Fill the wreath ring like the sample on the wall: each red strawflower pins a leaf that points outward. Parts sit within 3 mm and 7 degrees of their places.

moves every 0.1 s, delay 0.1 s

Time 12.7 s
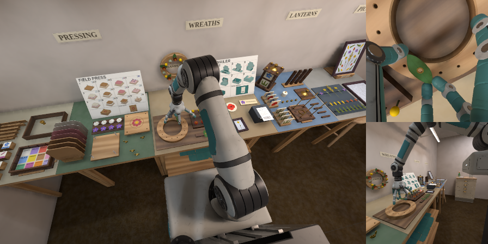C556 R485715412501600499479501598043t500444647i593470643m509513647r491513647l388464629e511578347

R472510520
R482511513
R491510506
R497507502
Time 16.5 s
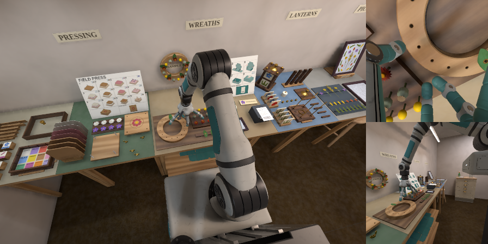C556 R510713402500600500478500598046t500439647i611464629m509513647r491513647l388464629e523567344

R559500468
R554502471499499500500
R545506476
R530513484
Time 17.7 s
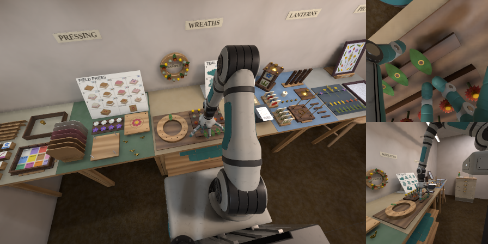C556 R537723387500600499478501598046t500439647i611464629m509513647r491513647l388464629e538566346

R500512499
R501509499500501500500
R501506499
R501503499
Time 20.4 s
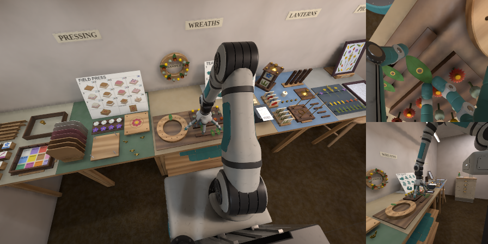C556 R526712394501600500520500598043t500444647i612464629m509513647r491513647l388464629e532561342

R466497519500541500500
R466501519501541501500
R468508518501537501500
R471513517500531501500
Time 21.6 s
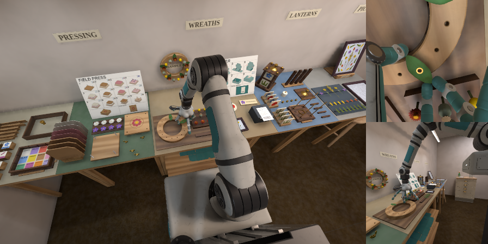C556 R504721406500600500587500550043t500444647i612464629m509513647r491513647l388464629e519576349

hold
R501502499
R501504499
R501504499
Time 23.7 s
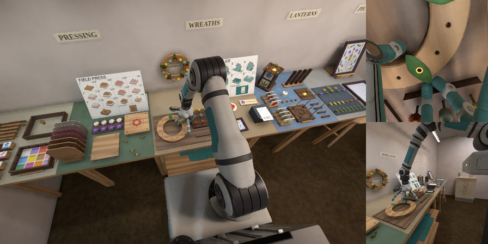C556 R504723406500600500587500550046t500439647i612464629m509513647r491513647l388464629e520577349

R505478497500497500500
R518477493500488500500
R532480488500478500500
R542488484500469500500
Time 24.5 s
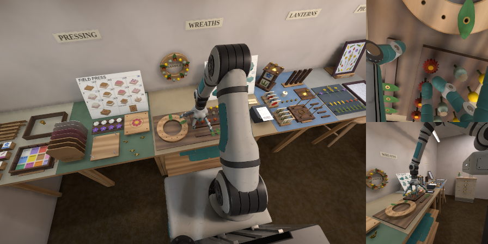C556 R530713397500600500533500594046t500439647i612464629m509513647r491513647l388464629e536563343

R545507482499464499500
R538512485500472499500
R526516489500482500500
R514514493500491499500
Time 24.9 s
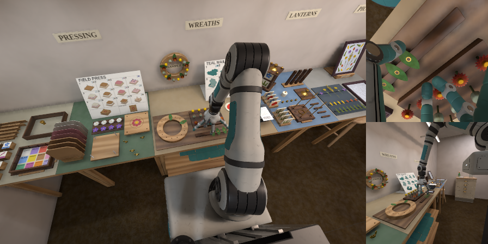C556 R547717390500600500485500599046t500439647i612464629m509513647r491513647l388464629e545564344

R506510497500496499500
R502505498
R500501499
hold
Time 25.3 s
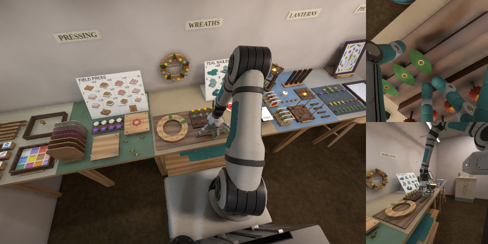C556 R550721389500600500479500598046t500439647i612464629m509513647r491513647l388464629e546566346

hold
R501500499
R501505499
R500510499
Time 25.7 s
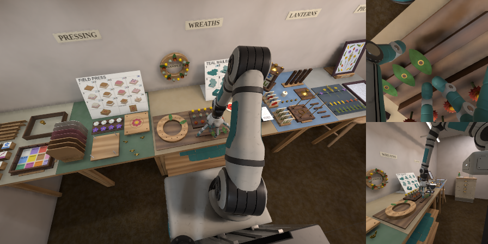C556 R550722389500600500479500598046t500439647i612464629m509513647r491513647l388464629e546567346

R500511499
R500510500
R501506500
R501503499
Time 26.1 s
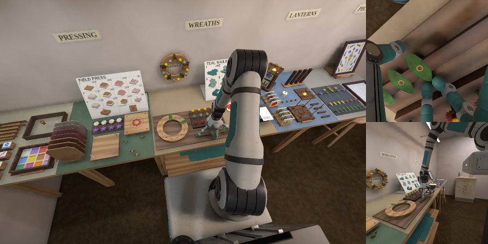C556 R550727389500600500479500598046t500439647i612464629m509513647r491513647l388464629e546571348

R500501499
R500500499
hold
hold
Rt500503500
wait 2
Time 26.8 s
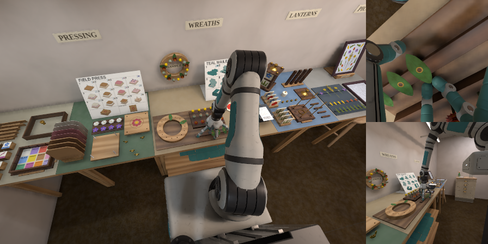C556 R550727389500600500479500598045t500442647i612464629m509513647r491513647l388464629e546571349

Rt500503500
hold
hold
Rt500501500
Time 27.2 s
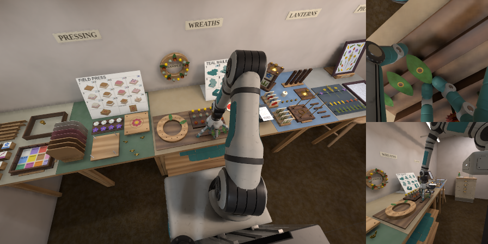C556 R550727389500600500479500598043t500444647i612464629m509513647r491513647l388464629e546571349

Rt500501500
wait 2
R500495499
R499489499500502500500
R493485497500509500500
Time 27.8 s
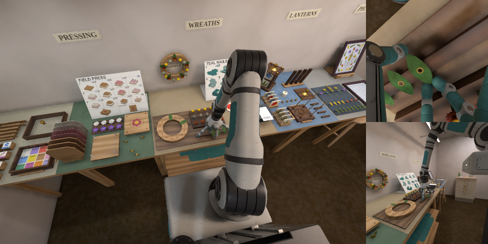C556 R550725389500600500481500598043t500444647i612464629m509513647r491513647l388464629e546569347

R486483495500516500500
R479486493500526500500
R474491492500534500500
R472494492500539500500
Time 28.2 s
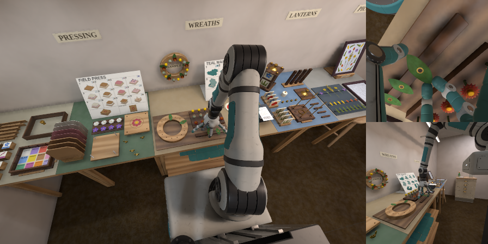C556 R539719386501600500526500597043t500444647i612464629m509513647r491513647l388464629e540564344

R473496492500541500500
R475497492500542501500
R475498491500543501500
R476499492500543500500
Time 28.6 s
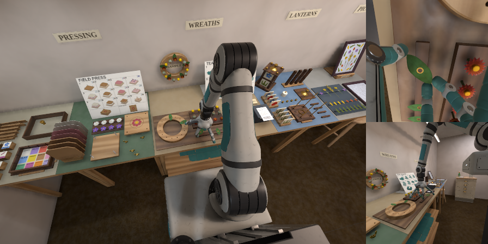C556 R529719383500600499574500567043t500444647i612464629m509513647r491513647l388464629e533562343

R476499493500543500500
R476499492501543500500
R476500492501543500500
R475500492500543501500
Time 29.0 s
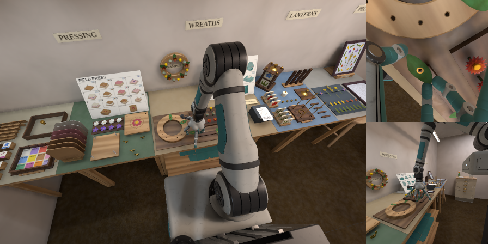C556 R518719380501600500600499508043t500444647i612464629m509513647r491513647l388464629e526562341

R474500492500542501500
R475501492500539500500
R476501492500534500500
R480502493500527501500
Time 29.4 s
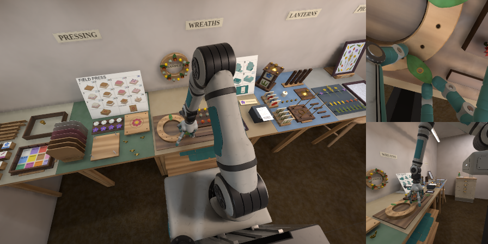C556 R506719377501600500587499451043t500444647i612464629m509513647r491513647l388464629e518562340

R484502495500519501500
R490503496500512500500
R495503497500507500500
hold
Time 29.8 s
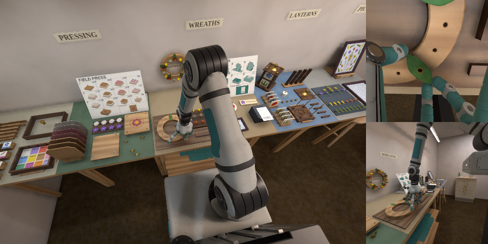C556 R501721375500600500574500433043t500444647i612464629m509513647r491513647l388464629e515564340

hold
R501499499
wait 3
R501502499
R500505499
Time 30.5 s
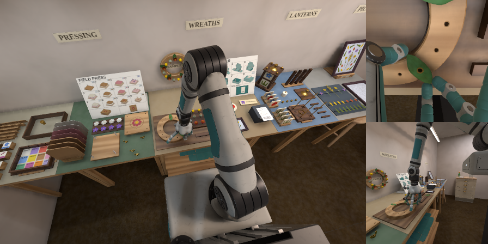C556 R501722375500600500574500433043t500444647i612464629m509513647r491513647l388464629e514564340

R500505499
R501503499
hold
hold
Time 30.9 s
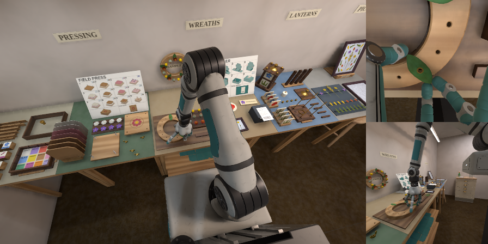C556 R501723375500600500574500433043t500444647i612464629m509513647r491513647l388464629e514566341

hold
Rt500497500
hold
hold
Rt500498500
Rt500498500
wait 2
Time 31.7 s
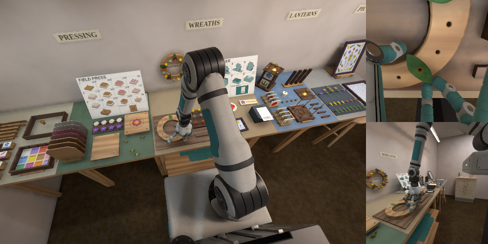C556 R501723375500600500574500433046t500439647i612464629m509513647r491513647l388464629e514565341

Rt500499500
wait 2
R501498499
R502495499
R504487499500498500500
R508480500500494500500
R519482504500483500500
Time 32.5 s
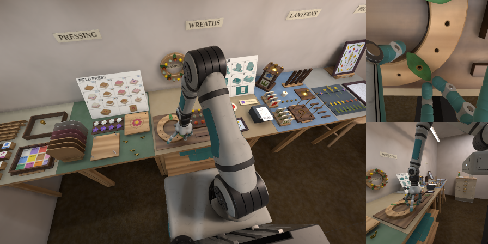C556 R502720375500600500576500435046t500439647i612464629m509513647r491513647l388464629e516561338

R530488508500472500500
R535495509500464500500
R535498510500460500500
R534499509500458500500
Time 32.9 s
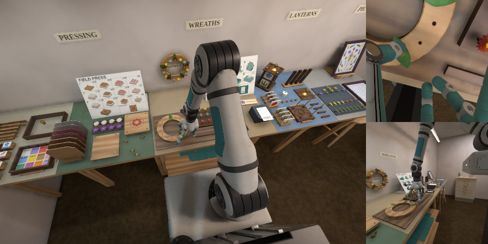C556 R514715379500600500597500475046t500439647i612464629m509513647r491513647l388464629e525559339

R532499508500458500500
R531499508500457500500
R531499508500456500500
R531499508500456500500
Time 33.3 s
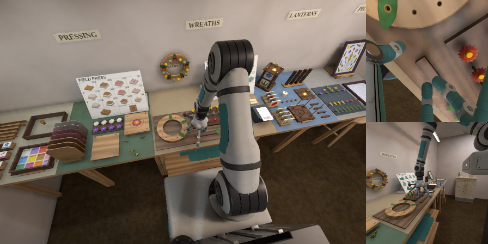C556 R530715383500600499588500547046t500439647i612464629m509513647r491513647l388464629e534560341

R531500508500456500500
R532500508500456500500
R533501509501456500500
R534502509501457500500
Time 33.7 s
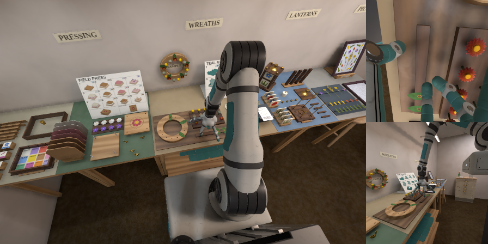C556 R542716387500600499547501588046t500439647i612464629m509513647r491513647l388464629e542562342

R534504509500461499500
R531505508500466499500
R525508507500474500500
R519509505500482500500
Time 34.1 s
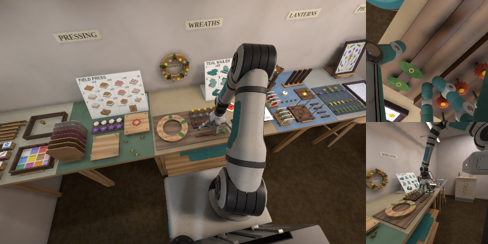C556 R557719391500600500489500599046t500439647i612464629m509513647r491513647l388464629e550566345

R511508502500490499500
R504505500501496499500
hold
R500500499
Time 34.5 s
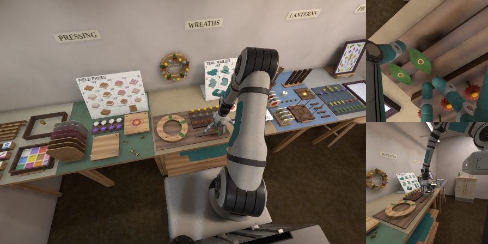C556 R560721392500600500479500598046t500439647i612464629m509513647r491513647l388464629e552568346

hold
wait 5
R499499499
hold
R500499499
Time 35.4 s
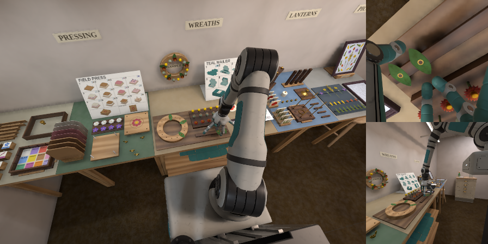C556 R559721392501600500480500598046t500439647i612464629m509513647r491513647l388464629e552568346

hold
R501501499
R501507499
R501511499
R500511499
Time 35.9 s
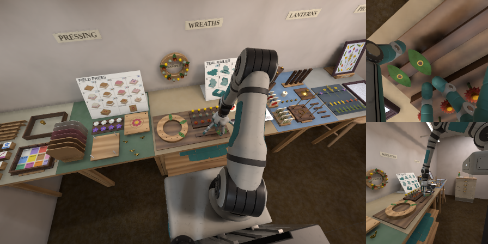C556 R560724392500600500480500598046t500439647i612464629m509513647r491513647l388464629e552570347

R500509499
R500505499
R501502499
hold
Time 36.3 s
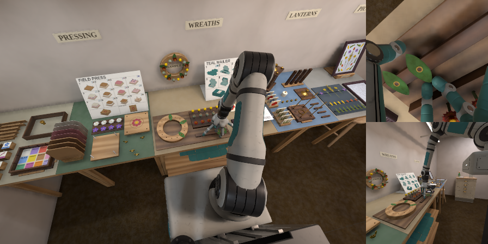C556 R560727392501600500480500598046t500439647i612464629m509513647r491513647l388464629e552573348

hold
Rt500503500
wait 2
Rt500503500
hold
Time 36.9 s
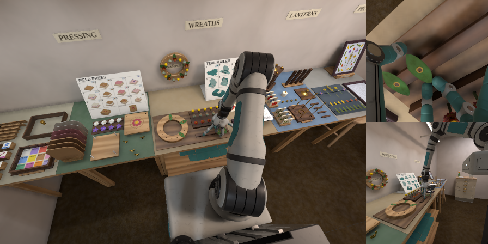C556 R560727392501600500480500598044t500442647i612464629m509513647r491513647l388464629e552573349

hold
hold
Rt500501500
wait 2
R500495499
R498489499500499500500
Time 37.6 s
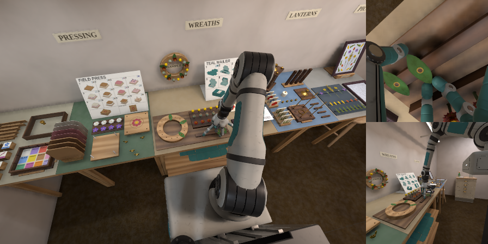C556 R560727392501600500480500598043t500444647i612464629m509513647r491513647l388464629e552572348

R492481497500495500500
R482476495500489500500
R466478490500478500500
R453482487500468500500
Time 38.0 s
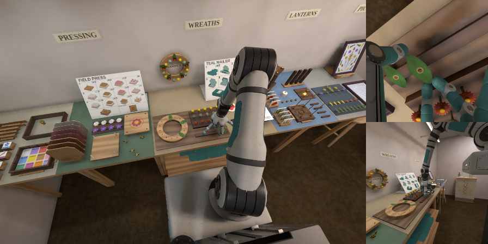C556 R554719390501600500467500594043t500444647i612464629m509513647r491513647l388464629e546564344

R447487486500461500500
R446492485499456501500
R448496485499454501500
R450497486500455500500
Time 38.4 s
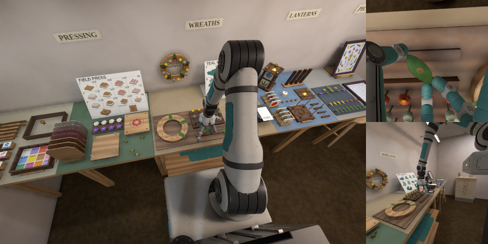C556 R530714384501600500418501557043t500444647i612464629m509513647r491513647l388464629e532559340

R452498487500455500500
R453499487500454501500
R452500487500454501500
R451500486500454501500
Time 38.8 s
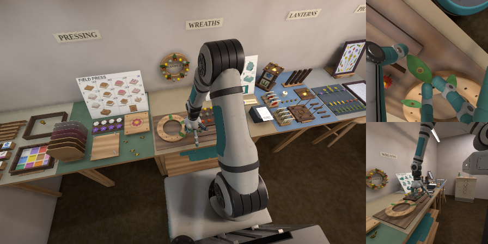C556 R509714379501600500401501490043t500444647i612464629m509513647r491513647l388464629e519559337

R449502486499454501500
R448503486499456500500
R450505486500460500500
R454507487500466501500
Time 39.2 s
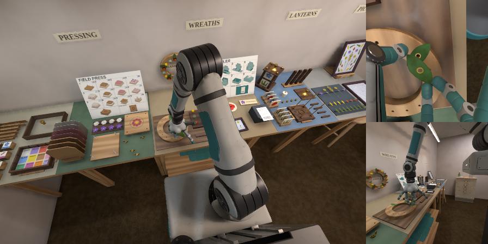C556 R485715373501600500430501428043t500444647i612464629m509513647r491513647l388464629e505561333

R464509489500476501500
R475510493500485501500
R487509496500492501500
R496507498500497501500
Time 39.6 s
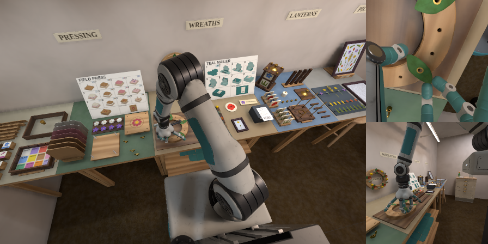C556 R471720369501600500458500409043t500444647i612464629m509513647r491513647l388464629e497566332

R500503499500499501500
hold
hold
hold
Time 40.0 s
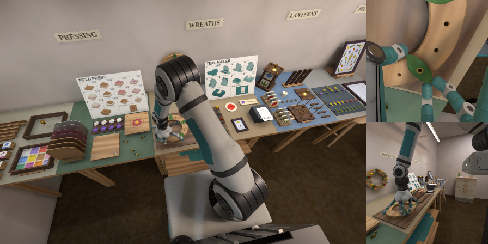C556 R470721369500600500459500409043t500444647i612464629m509513647r491513647l388464629e496567332

hold
R502499500
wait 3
R500501500
R500503500
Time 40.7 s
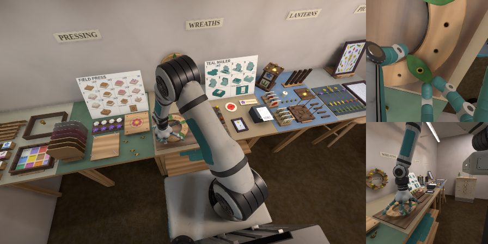C556 R470721369500600500459500409043t500444647i612464629m509513647r491513647l388464629e496567333

R500504499
R501503499
hold
hold
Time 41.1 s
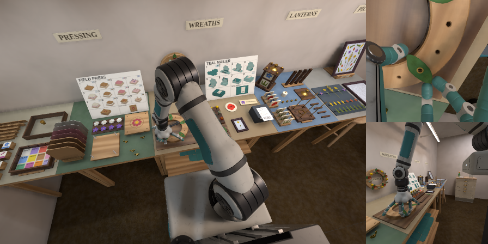C556 R470723369500600500459500409043t500444647i612464629m509513647r491513647l388464629e496568333

hold
Rt500498500
hold
Rt500498500
Rt500498500
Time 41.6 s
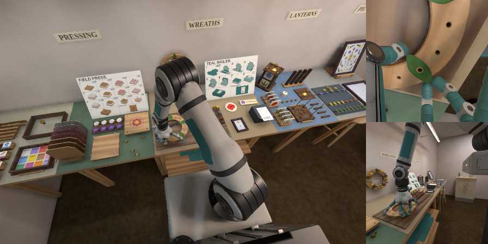C556 R470723369500600500459500409045t500442647i612464629m509513647r491513647l388464629e496568333

Rt500498500
Rt500498500
hold
Rt500498500
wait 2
R501498499
R501495498
R502487498500501500500
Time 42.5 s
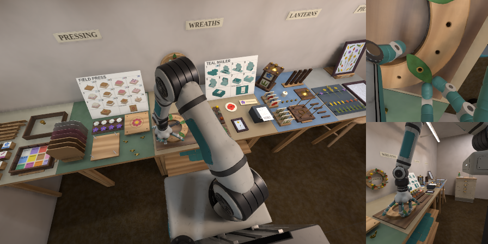C556 R470722369500600500459500409046t500439647i612464629m509513647r491513647l388464629e496568333

R507481500500504500500
R522482505500511500500
R538488509500520500500
R551494512500530500500
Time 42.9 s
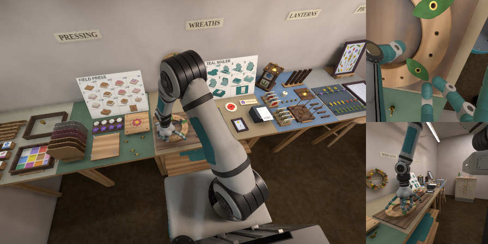C556 R479716371500600500444500417046t500439647i612464629m509513647r491513647l388464629e503562332

R559497514500537500500
R560499514500542500500
R558499513500543500500
R556499512500543499500
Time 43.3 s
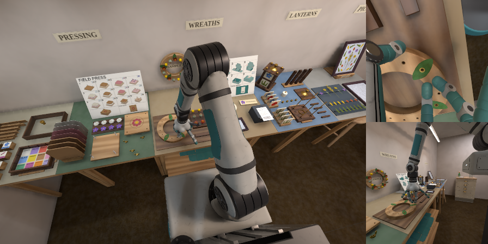C556 R504715377499600500406499466046t500439647i612464629m509513647r491513647l388464629e518560338

R554499513500544499500
R553499513500544499500
R553500513501543499500
R553500512501543499500
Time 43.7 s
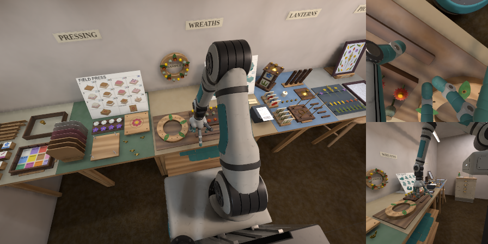C556 R531715384500600500408500540046t500439647i612464629m509513647r491513647l388464629e532560341

R554500512500544500500
R557501513500544500500
R559503514500542499500
R555504513500536499500
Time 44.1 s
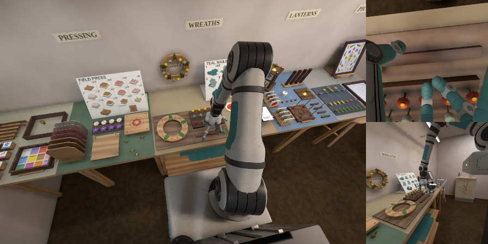C556 R556716390500600500452500588046t500439647i612464629m509513647r491513647l388464629e547563343

R548506511500529500500
R537507508500521500500
R526508505500513499500
R514507503501507499500
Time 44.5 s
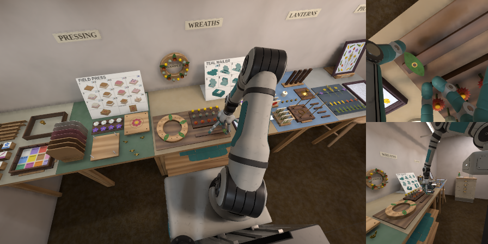C556 R569720394500600499478501597046t500439647i612464629m509513647r491513647l388464629e557568345

R506506501
R501502500500501499500
R500500499
hold
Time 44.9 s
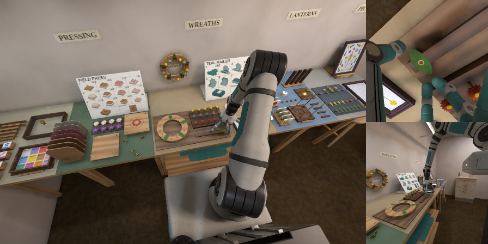C556 R571721394501600499481501598046t500439647i612464629m509513647r491513647l388464629e558570346

hold
hold
hold
R498499499
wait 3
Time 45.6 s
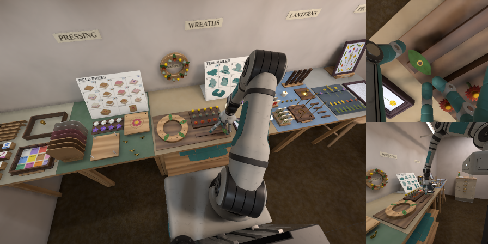C556 R571721394501600500481501598046t500439647i612464629m509513647r491513647l388464629e558570346

R501505499
R501511499500499500500
R501512499
R500509500
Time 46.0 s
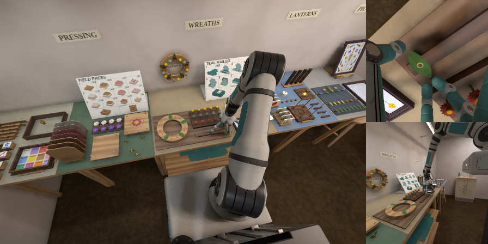C556 R571725394501600499480501598046t500439647i612464629m509513647r491513647l388464629e559573347

R500506499
R500503499
R500501499
R500500499
